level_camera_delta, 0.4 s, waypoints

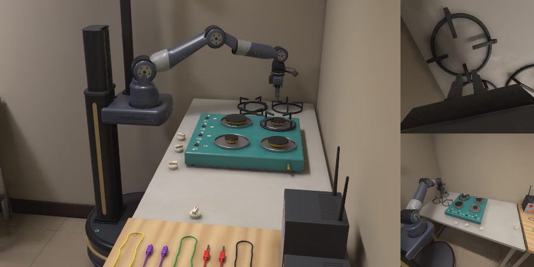R 386 753 2278, 0 100 0, -14 0 -99, 23. Base. Camera 1650, 0 38 92, 100 0 0

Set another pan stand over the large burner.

R500515500500500500500 B500500500
